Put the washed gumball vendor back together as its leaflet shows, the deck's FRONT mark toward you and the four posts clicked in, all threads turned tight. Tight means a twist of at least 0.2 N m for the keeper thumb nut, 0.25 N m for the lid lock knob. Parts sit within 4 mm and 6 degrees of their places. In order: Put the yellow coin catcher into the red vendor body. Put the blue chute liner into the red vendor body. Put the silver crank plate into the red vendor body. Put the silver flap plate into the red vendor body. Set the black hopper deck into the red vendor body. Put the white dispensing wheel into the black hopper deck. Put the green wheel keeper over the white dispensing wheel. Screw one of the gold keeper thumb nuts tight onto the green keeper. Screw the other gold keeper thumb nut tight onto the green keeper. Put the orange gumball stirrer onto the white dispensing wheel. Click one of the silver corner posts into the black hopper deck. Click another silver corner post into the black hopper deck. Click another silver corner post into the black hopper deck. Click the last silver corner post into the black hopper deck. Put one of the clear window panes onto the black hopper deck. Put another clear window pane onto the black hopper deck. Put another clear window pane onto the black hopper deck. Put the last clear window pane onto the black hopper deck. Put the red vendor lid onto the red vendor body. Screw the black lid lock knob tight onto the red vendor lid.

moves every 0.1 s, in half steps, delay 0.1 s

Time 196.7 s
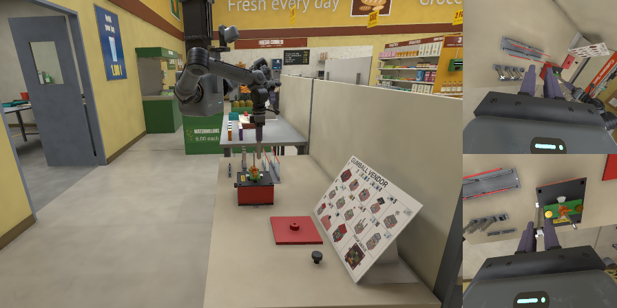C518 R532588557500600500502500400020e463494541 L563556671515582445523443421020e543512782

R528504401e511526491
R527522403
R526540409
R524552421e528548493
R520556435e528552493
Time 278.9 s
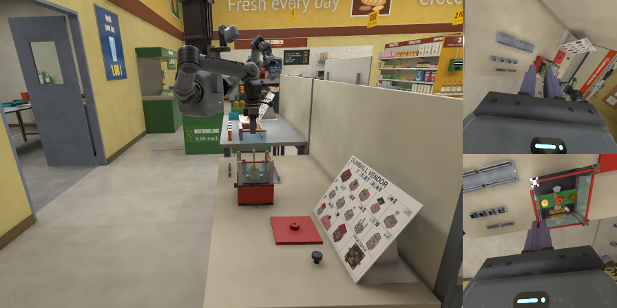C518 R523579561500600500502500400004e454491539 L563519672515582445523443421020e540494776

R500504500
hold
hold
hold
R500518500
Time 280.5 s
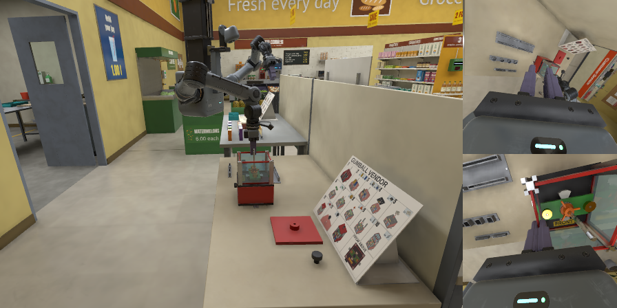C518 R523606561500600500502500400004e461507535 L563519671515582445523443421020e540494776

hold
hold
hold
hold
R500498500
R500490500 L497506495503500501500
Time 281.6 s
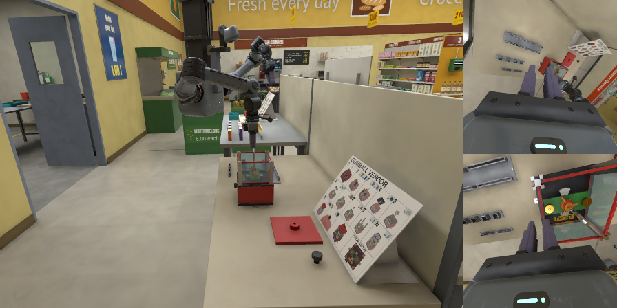C518 R522593566501600500502500400017e458501536 L558531663511591460525459412020e543484763

R493434571 L468578445533500509500e513444391
R491440577e515452530 L469576446533500509500e518460379
R493452564e512448532 L470574448533500509500e520476371
R495468542e507464524 L470570448531500510500e514488372
R497482523e504486511 L475558457526500508500e502492392
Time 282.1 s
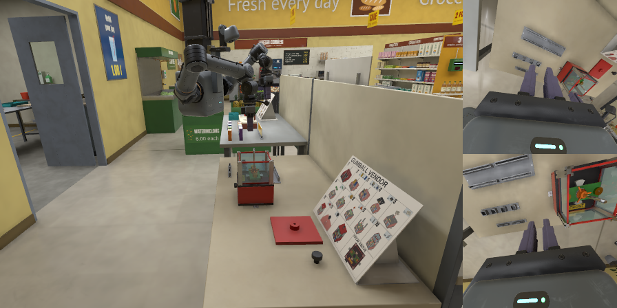C518 R520579582501600499502499400017e461490542 L550550649503599489527488404020e547475736

L483540471516502504500e488488428
L492520486508502502500e486488464
L498506497e493494488
R501500502
hold
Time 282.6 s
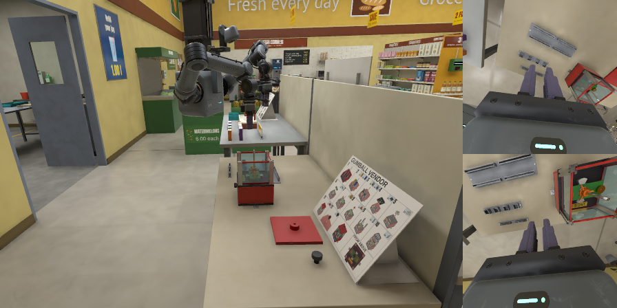C518 R520578584500600500502500400017e461488544 L547557644500600500526500404020e545472718

hold
B500500499
B501502495
B502504489
B504507483
B505509478
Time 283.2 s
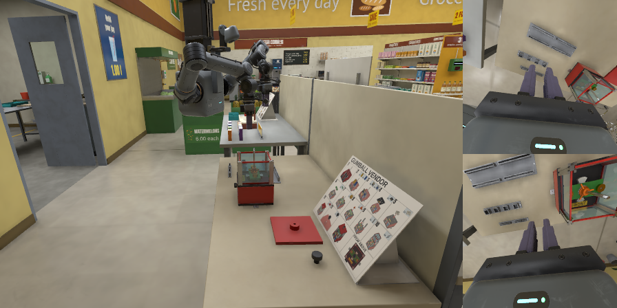C518 R519578584500600500500500400017e460488544 L547557643500600500525500403020e547472718

B505512473
B506514468
B508516462
B509518457
B510519453
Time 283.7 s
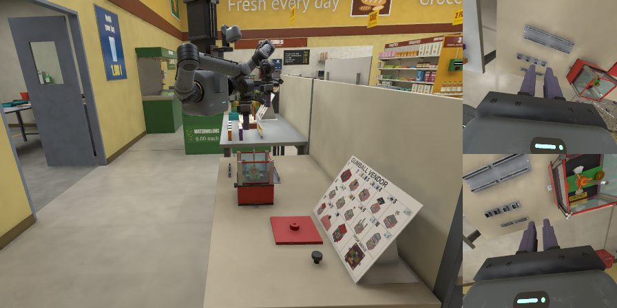C518 R515578581500600500489500401017e451488548 L549557637500600500514500401020e557472711

B511521448
B512523444
B513525440
L500500500 B514527436
B515528432
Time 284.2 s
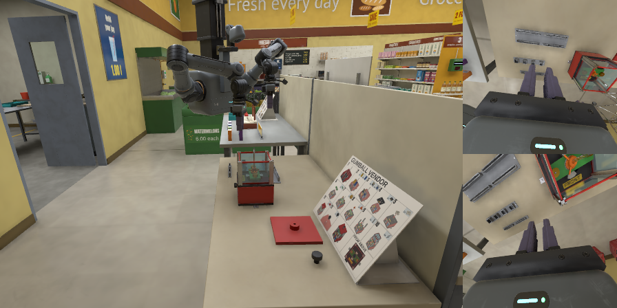C518 R506578578500600500468500405017e437488559 L551557625500600500493500400020e575472696

B515529430
B516530427
B517531424
B517531422
B517532420
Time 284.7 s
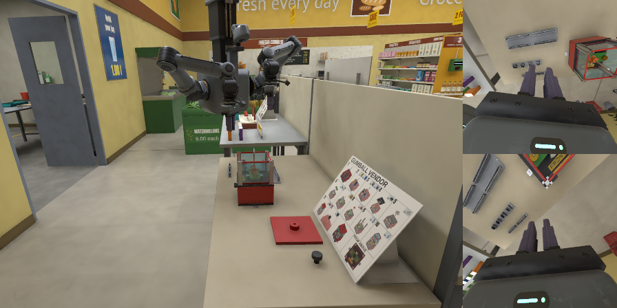C518 R494578576500600500443500418017e422488577 L550557609500600500465500406020e592472670

B518533419
B518534418
B519534417
B519534417
B518534417
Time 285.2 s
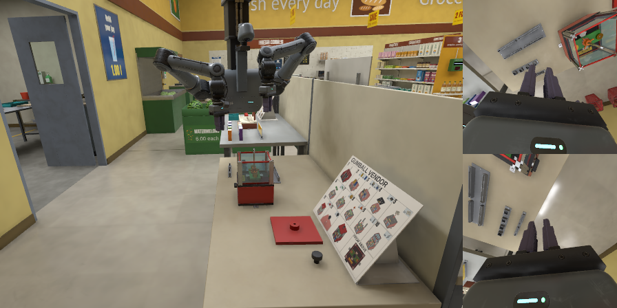C518 R479578578500600500420500440017e411488602 L543557592500600500438500422020e602472637

B518534417
B518533418
B518532420
B518532421
B517532423
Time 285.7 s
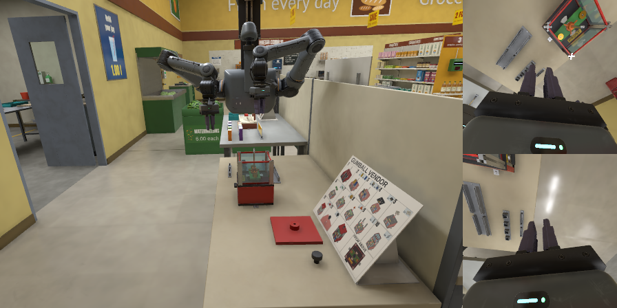C518 R466578585500600500405500468017e409488629 L531557577500600500416500446020e602472602

B516531426
B515529429
B515528431
B514527434
B513525438
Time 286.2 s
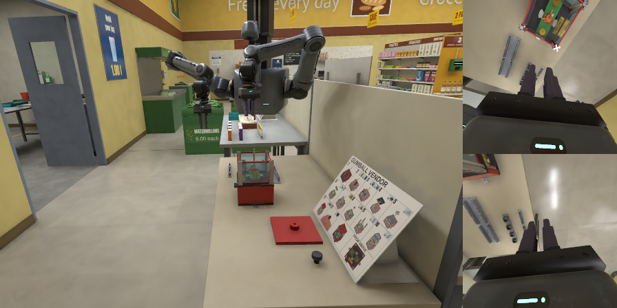C518 R457578594500600500400500496017e415488653 L517557569500600500404500472020e592472572

B513524442
B512523446
B510520451
B509518455
B508517460
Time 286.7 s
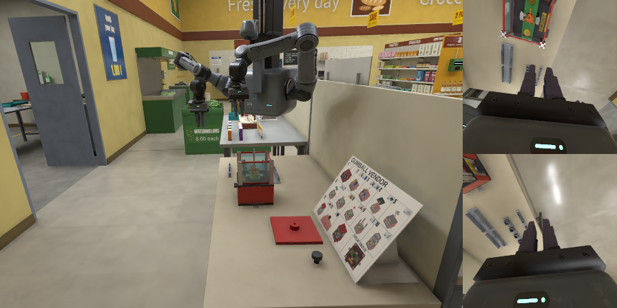C518 R452578604500600500402500520017e426488672 L504557564500600500400500495020e576472549

B507515465
B506512470
B505510476
B504508482
B503506487
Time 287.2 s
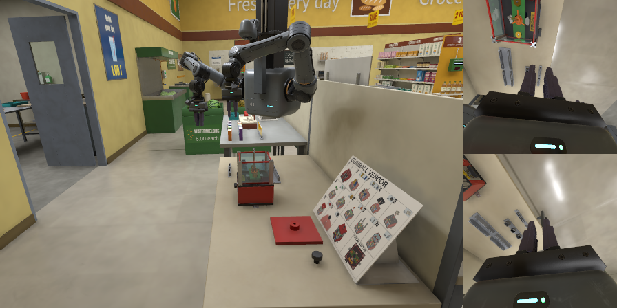C518 R450578609500600500405500532017e432488678 L497557564500600500400500507020e568472540

B501503492
hold
hold
hold
hold
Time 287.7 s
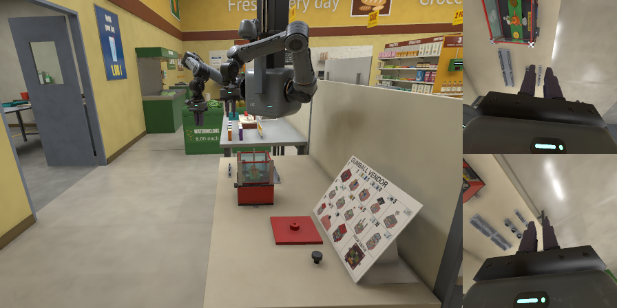C518 R450578610500600500406500533017e432488679 L496557564500600500400500509020e567472539

hold
L507508489498498501500
L517518474496494500500
L530530452493490500500
L541542435491486501500
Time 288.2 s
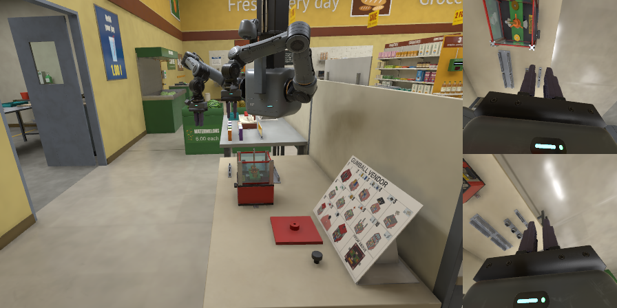C518 R450578610500600500406500533017e432488679 L499560559500600498400500506020e570474536

L548550424491482501500
L552552422488482500540e537520472
L552552422487482498500e534518475
L551552420487482498500e533522474
L552552419487482498500e533526474
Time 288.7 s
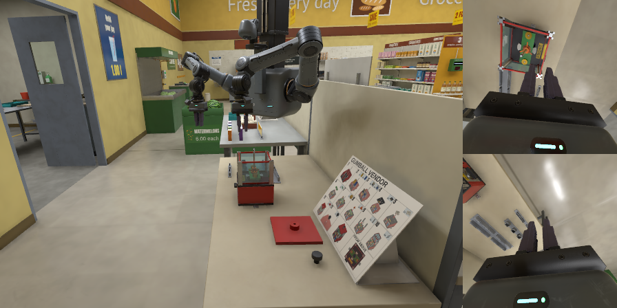C518 R450578610500600500406500533017e432488679 L511573540501599489400500491020e578479529

L553550421487482498500e532528475
L553552421487482498500e528530477
L551552420487482498500e525530479
L551552420489482497500e523530480
L550556423489484497500
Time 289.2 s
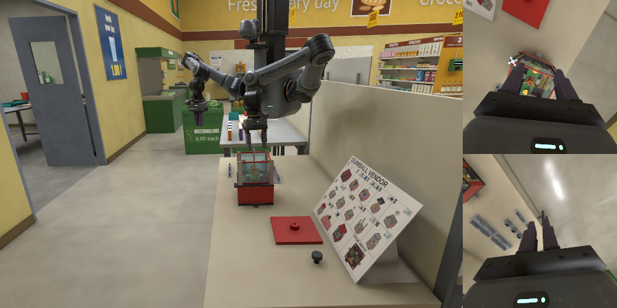C518 R450578610500600500406500533017e432488679 L526588518506597478404500474060e587487522

L548562428489484497500
L546568432490484494500e513556471
L543572434491486496500e519572468
L542572437491486496500e517570474
L544574435489486497500e513568479
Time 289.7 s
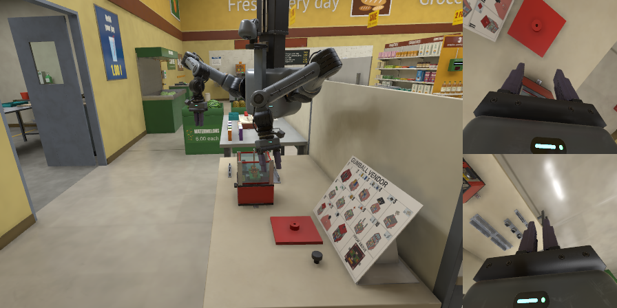C518 R450578610500600500406500533017e432488679 L539606498513595471409500459060e592502515

L542574437489486497500e512568481
L542574437491486496500e510570485
L541574435491486496500e509574488
L540570438491486496500e507566492
L537566444494486497500e499558494
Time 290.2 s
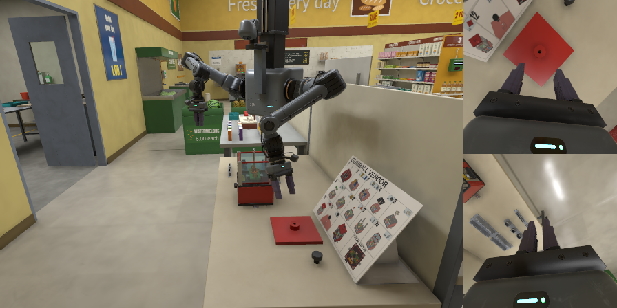C518 R450578610500600500406500533017e432488679 L552627480522591465415500447060e595521510

L524548458495490499500e501544497
L514530473495494499500e500530500
L507514489e497510499
L501502497500500500500
hold
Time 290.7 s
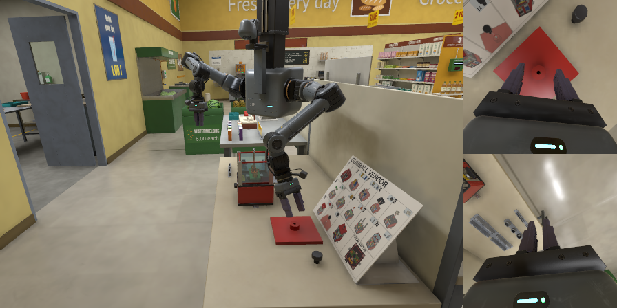C518 R450578610500600500406500533017e432488679 L559638470528589464420500440060e595531509

hold
hold
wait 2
L500508500
L500520500
L498534501e497526499
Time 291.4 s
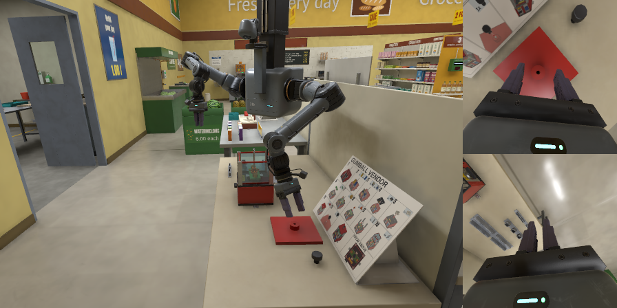C518 R450578610500600500406500533017e432488679 L559639470527589464420500440060e595531509

L498542501e498538501
L500544500
L500540500
L499530498
L500518500
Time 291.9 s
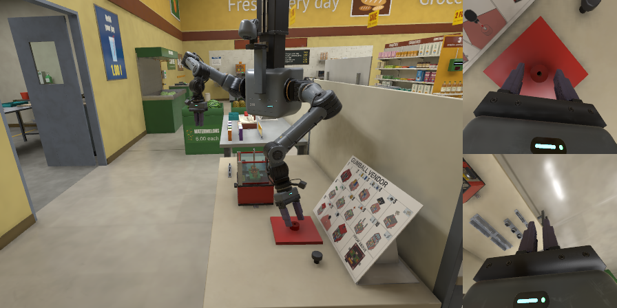C518 R450578610500600500406500533017e432488679 L558650470528589464420500440060e592539509

Le505512501
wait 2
L500500500500500500460
L500500500500500500460
L500500500500500500460
hold
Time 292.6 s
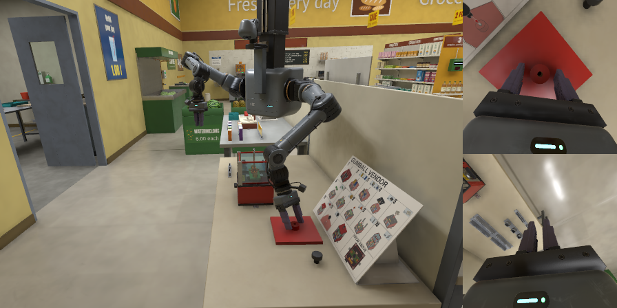C518 R450578610500600500406500533017e432488679 L558652470527589464420500440060e592541510

hold
L500500500500500500460
L500500500500500500490
L500500500500500500490
L500500500500500500490
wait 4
L498486504
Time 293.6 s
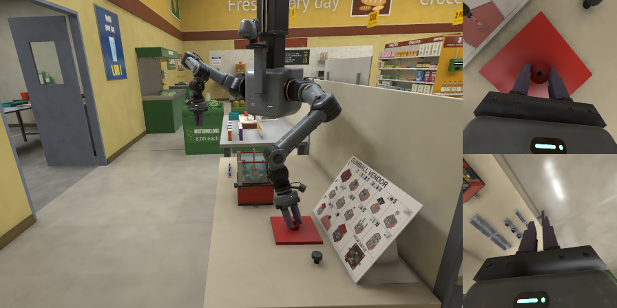C518 R450578610500600500406500533017e432488679 L558652470527589464420500440037e592541510

L495466507
L490438515
L486414524
L482402533e515454498
L481398539e503440501
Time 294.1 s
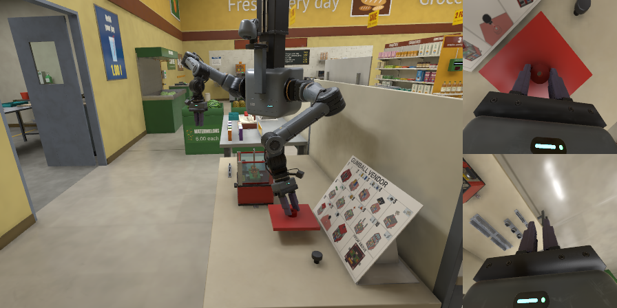C518 R450578610500600500406500533017e432488679 L556637475527589464420500440037e596535509

L479398540e495424503
L479400540e488416507
L479400540e482410513
L479400540e479404519
L480398542e478402526
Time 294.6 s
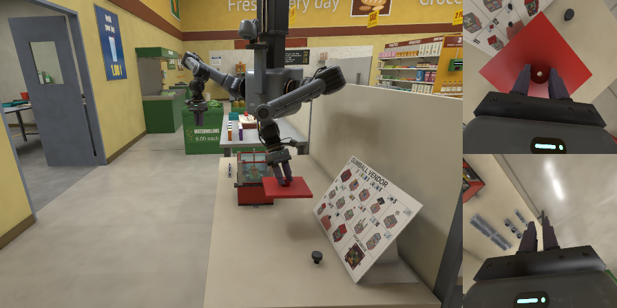C518 R450578610500600500406500533017e432488679 L550609486527589464420499440037e595515511

L479402544e478404534
L474414554500498500500e471412538
L467426567e460412546
L463440579e445410557
L458452587e440422560
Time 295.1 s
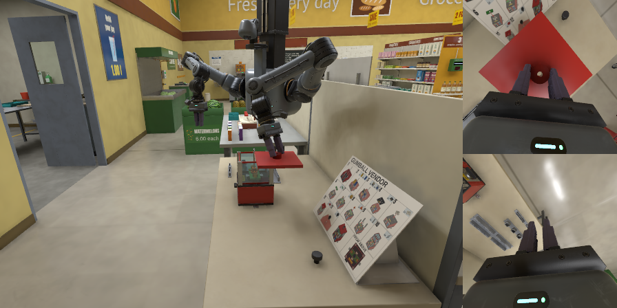C518 R450578610500600500406500533017e432488679 L543586501527589463421499439037e588490520

L456468592e434436561
L454484596502498499500e432458553
L452492597e429476546
L453498599e428474555
L457506590e432482553
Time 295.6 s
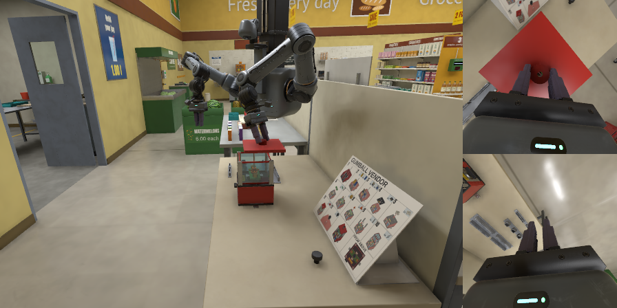C518 R450578610500600500406500533017e432488679 L530580527528589464421500438037e570475535

L463514577e439498538
L476518551
L489518525
L496512509
hold
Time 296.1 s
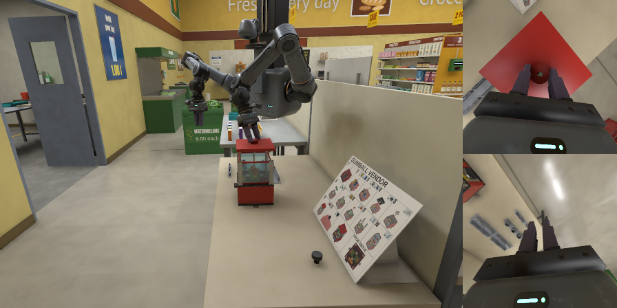C518 R450578610500600500406500533017e432488679 L524584542528589464421500438037e556474543

hold
hold
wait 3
L497502499499498498500
L497506499
L500512500
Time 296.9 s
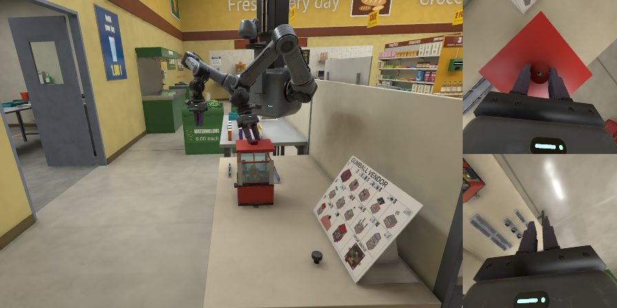C518 R450578610500600500406500533017e432488679 L523585542529589464422500438037e555474543

L501518502
L500522500
L500520500
L500514500
L500510500
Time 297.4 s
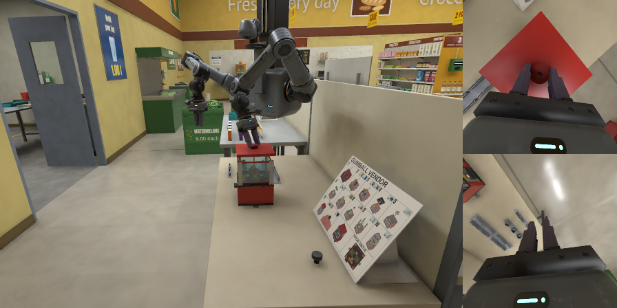C518 R450578610500600500406500533017e432488679 L523590542529589464422500438037e552477542

hold
hold
hold
L500502500
L500508500
L500516500
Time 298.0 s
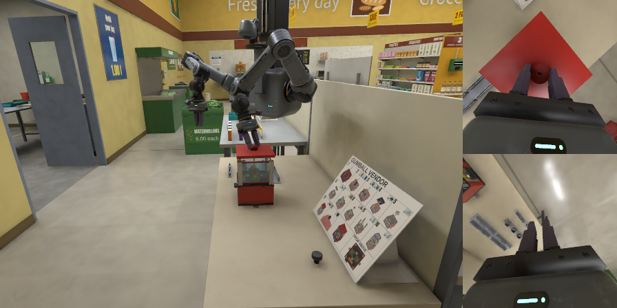C518 R450578610500600500406500533017e432488679 L523592542529589464422500438037e551479542

L500522500
L497522499
L498518501
L500510500
L500504500
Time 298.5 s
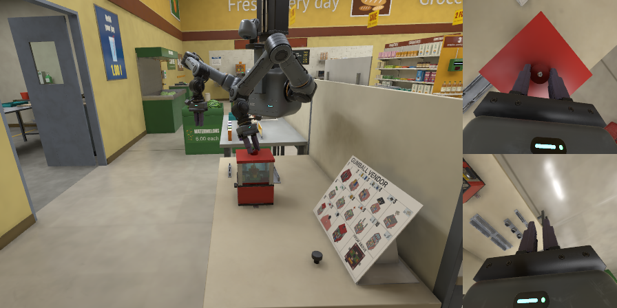C518 R450578610500600500406500533017e432488679 L523598542529589464422500438037e548483540

hold
hold
hold
L499500498500500500515
hold
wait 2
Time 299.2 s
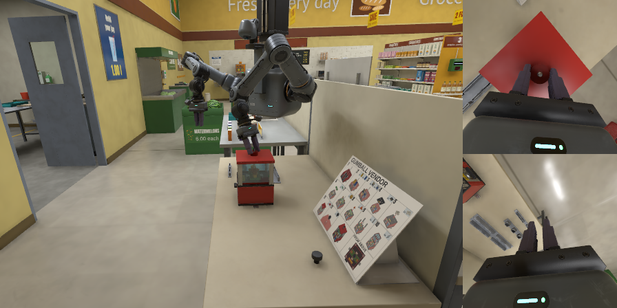C518 R450578610500600500406500533017e432488679 L523598542528589464422500438037e548483540

hold
hold
L498492504e500490512
L494476510
L493456504500502500500
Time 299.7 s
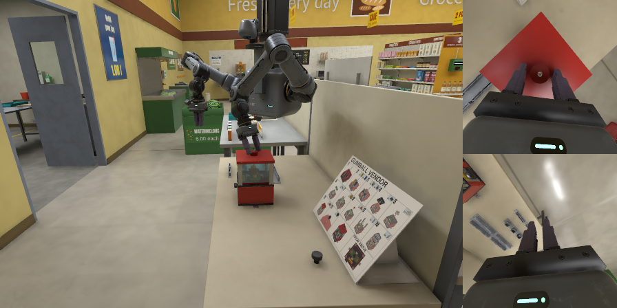C518 R450578610500600500406500533017e432488679 L523596543529589464422500438052e548481542

L497440488500506500500
L507446461501510502500
L523470431504512502500
L534496411504514502500e571494463
L537516405504516502500e567510456
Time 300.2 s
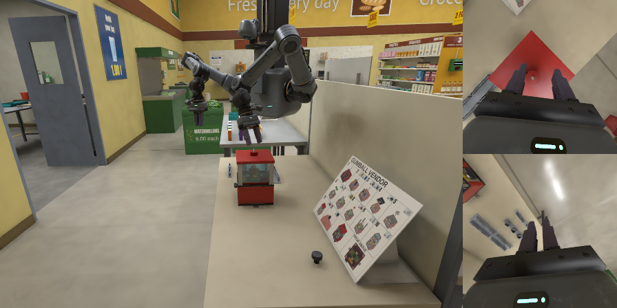C518 R450578610500600500406500533017e432488679 L525585532524590464417500445052e564475538

L534528404504518502504e571532443
L534532404504518502500e577552433
L537538405504516502500e579564433
L536544407502516503500e577568442
L535548408502516503500e577576449
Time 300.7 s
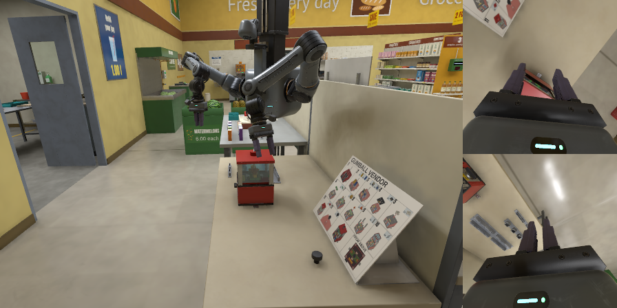C518 R450578610500600500406500533017e432488679 L535594505516592465409500459056e585489521

L533550409503516501500e577586453
L533552409503516501500e573592462
L533552409504516502500e568588474
L534552411504516502500e560580484
L534552411503516501500e550574490
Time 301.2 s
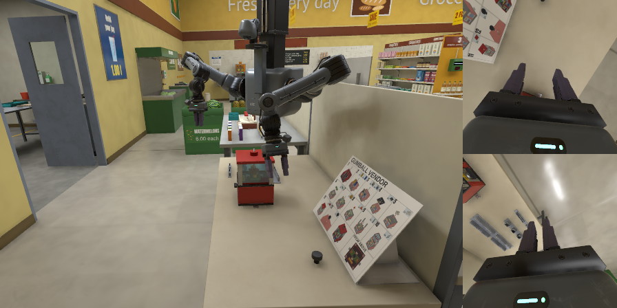C518 R450578610500600500406500533017e432488679 L545608480510594467404500473056e604512512

L533552409501516502500e538564494
L533552409502516503500e528562496
L534552411504514502500e511552496
L534554411503514501500e495540496
L530552409504516502500e485540495
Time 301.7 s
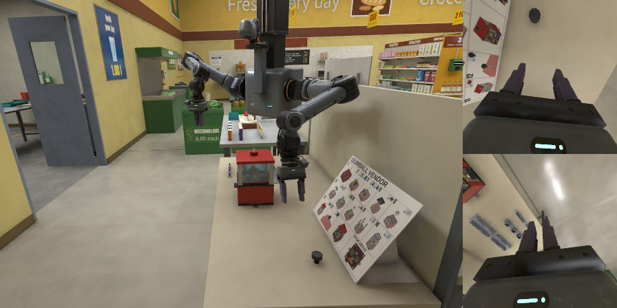C518 R450578610500600500406500533017e432488679 L555622455504595469401501488056e609527511

L531552410504516502500
L532550412503516501500
L531552413503516501500
L524544426503514501500
L517530449501510502500
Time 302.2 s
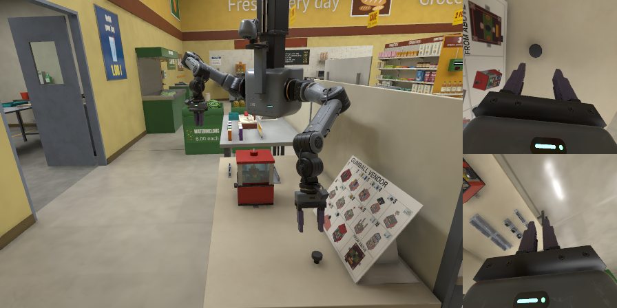C518 R450578610500600500406500533017e432488679 L564635433500596473400500501056e599536509

L508518470
L502508487500502500500
hold
hold
hold
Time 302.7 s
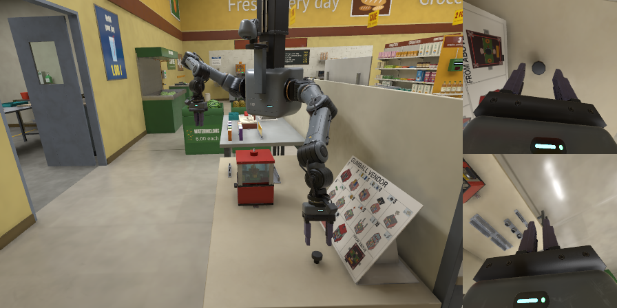C518 R450578610500600500406500533017e432488679 L567640426498597474400500507056e589543510

hold
L497500499
hold
hold
hold
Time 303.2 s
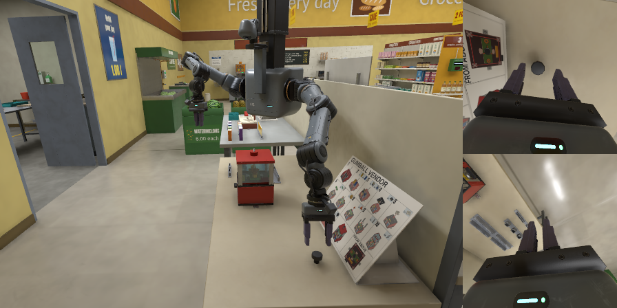C518 R450578610500600500406500533017e432488679 L566640425498597474400500506056e588543510

L503514501
L503530501
L502544499
L502550499
L500542500
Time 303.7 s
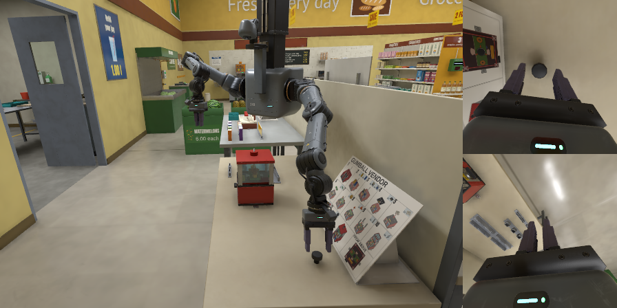C518 R450578610500600500406500533017e432488679 L567649425498597474400500507056e583551512

L500528500
L501514497
hold
hold
L500498500500500500460
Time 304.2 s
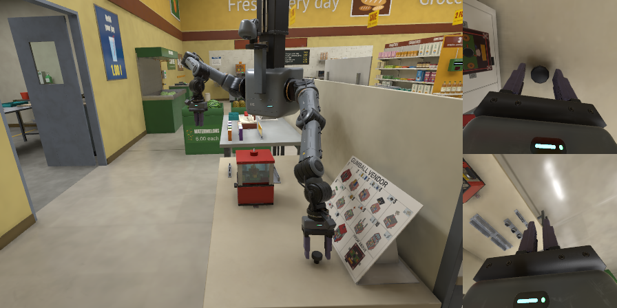C518 R450578610500600500406500533017e432488679 L567653425498597474400500507056e579557514

L500498500500500500460
L500500500500500500460
hold
L500500500500500500460
L500500500500500500463
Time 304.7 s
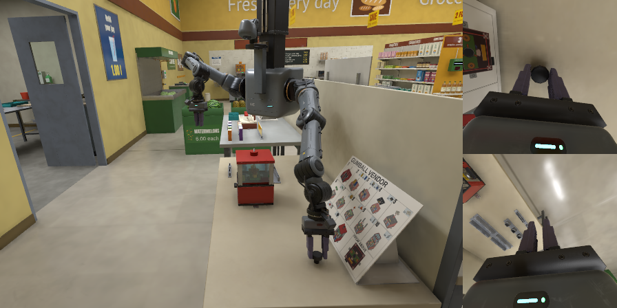C518 R450578610500600500406500533017e432488679 L567652425498597474400500507034e580556514

hold
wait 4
L500486504500498500500
L498472513500496500500
L492454530500488500500
L484440553500480500500
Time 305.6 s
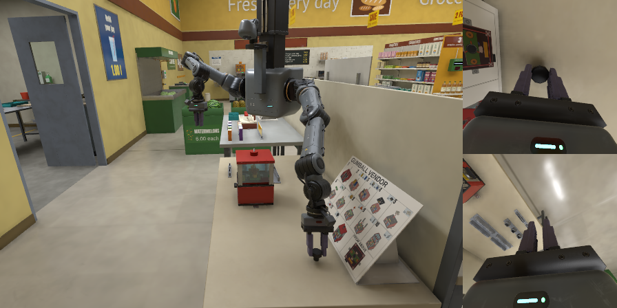C518 R450578610500600500406500533017e432488679 L566648427499596474400500503034e590547510

L474436571501474502500
L469440583503468501500
L468442585502466499500
L468444585502466499500
L469444587502464499500
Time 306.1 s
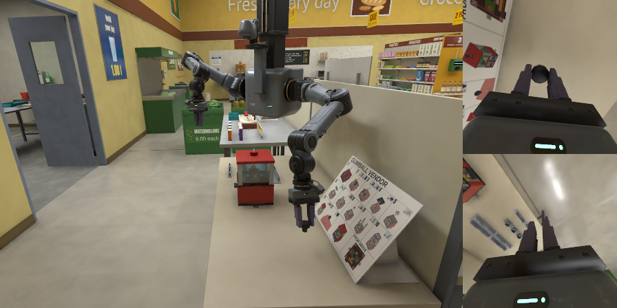C518 R450578610500600500406500533017e432488679 L560633446505596474402499479034e605536510

L469444587502464499500e502474499
Re500496500 L469446587502464499500e490466499
L468444585502464499500e476454498
L469446587503464498500e469446499
L469444587502462499500e466442501
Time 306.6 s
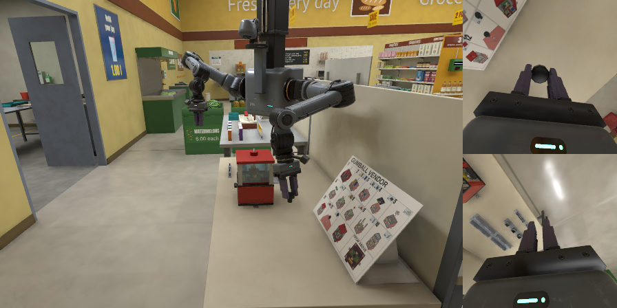C518 R450578610500600500406500533017e432488679 L551616470513596476415499448034e606527510

L468444588502462499500e459432505
L468444588503464498500e450424510
L469444587503464498500e453424515
L469444587502462499500e454428520
L470446589502462499500e453434523
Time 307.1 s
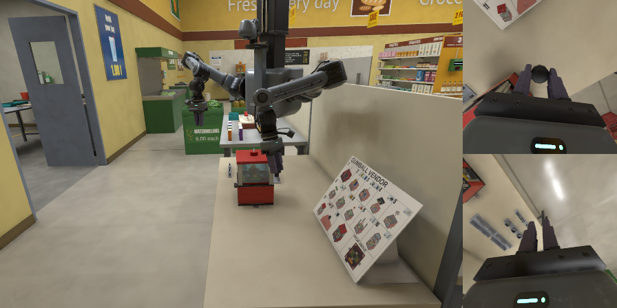C518 R450578610500600500406500533017e433488679 L542600494520596483437499423034e595508512

L467450591502462499500e450432529
L465456592502462499500e448428537
L466460593503462498500e449428543
L466464593504462500500e453434546
L465468592503462501500e458456536
